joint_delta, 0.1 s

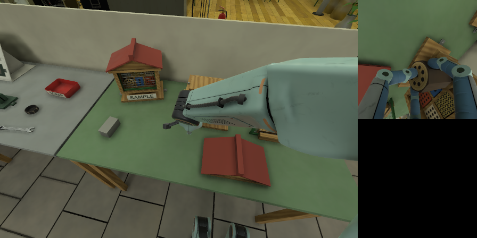R joints -38 10 117 -55 31 82, 433 244 106, 50 -2 -86, 86 -1 50, 36, tips 0 -8 141, 32 12 145, -33 12 145. Torso joints 157. Base. Camera 56 225 600, 61 12 -79, 19 -98 0

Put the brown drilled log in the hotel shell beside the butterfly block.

R503505494496497501485t500505497i462491482m538491482 B500500500
